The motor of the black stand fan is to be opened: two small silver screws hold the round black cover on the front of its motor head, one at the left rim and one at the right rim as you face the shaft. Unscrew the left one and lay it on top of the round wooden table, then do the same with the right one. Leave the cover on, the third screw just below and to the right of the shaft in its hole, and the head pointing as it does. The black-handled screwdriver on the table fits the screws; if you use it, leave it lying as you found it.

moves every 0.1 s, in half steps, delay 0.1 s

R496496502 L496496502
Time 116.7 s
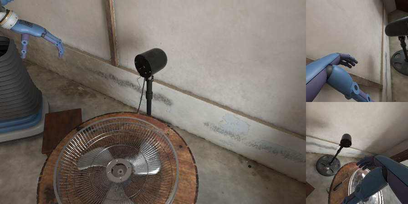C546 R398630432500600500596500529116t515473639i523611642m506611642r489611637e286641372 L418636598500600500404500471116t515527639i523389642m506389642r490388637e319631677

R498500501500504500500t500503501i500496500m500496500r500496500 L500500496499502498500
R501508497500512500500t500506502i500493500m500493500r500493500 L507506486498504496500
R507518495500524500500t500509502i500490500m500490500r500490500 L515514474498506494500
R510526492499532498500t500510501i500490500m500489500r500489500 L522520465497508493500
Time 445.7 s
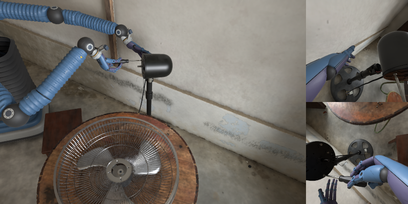C546 R462697514568535565499589454017t515525644i523554642m507560643r491535558e346706416 L489715538515549414420455460005t562380584i526363632m495357638r479368635e343674611

hold
hold
R499494503493500499500
R500492504476500495500
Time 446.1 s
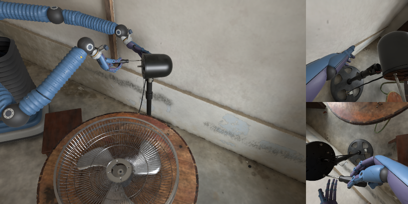C546 R462697514568535565499589454017t515525644i523554642m507560643r491535558e346706415 L489715538515549414420455460005t562380584i526363632m495357638r479368635e343674611

R500490504465498493500
R500490504460498493500
R500490504460498493500
R498492510460500493500
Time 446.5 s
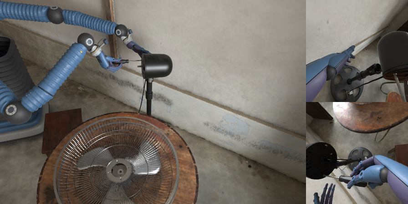C546 R462697513568545557503577436017t515525644i523554642m507560643r491535558e350703418 L489715538515549414420455460005t562380584i526363632m495357638r479368635e343674611

R499492509460500493500
R500492506460498493500
R500492504460498493500
R499494509458500492500
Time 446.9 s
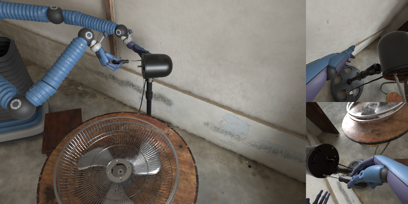C546 R462696514570556544507555417017t515525644i523554642m507560643r491535558e354699423 L489715538515549414420455460005t562380584i526363632m495357638r479368635e343674611

R499494509458500492500 L492494501
R499494507460498493500
R499494507460498493500
R500494506460498493500
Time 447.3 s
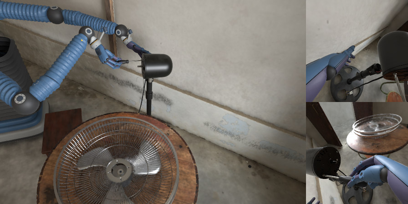C546 R462696514573563527511528405017t514525644i523554642m507560643r491535558e357695427 L489715538515549414420455460005t562380584i526363632m495357638r479368635e343674611

R499496509460500493500
R499496509460500493500i498490496m499484493
R499496509460498493500
R499496507460498493500
